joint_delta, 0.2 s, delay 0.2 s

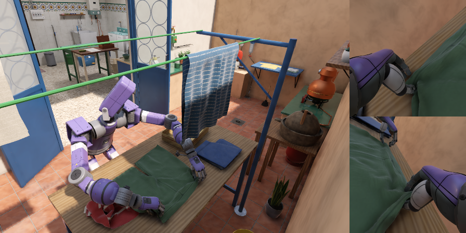R joints 110 32 -62 57 99 -57 -41, 722 -142 35, 14 19 -97, 59 77 24, 25, tips 15 27 125, 21 67 125, 4 67 125, -12 67 122. L joints 118 41 -83 73 63 -44 27, 742 203 25, 21 -4 -98, -95 22 -21, 27, tips 15 -25 124, 21 -67 125, 4 -67 125, -13 -67 121. Torso joints 263. Base. Camera 1213 -598 995, -56 66 -50, 75 66 4

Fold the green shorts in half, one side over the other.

R507501501503498493507504t500497500i500503501m500503500r500503500 L506502503503505492496503t500501500i500497500m500497500r500496500
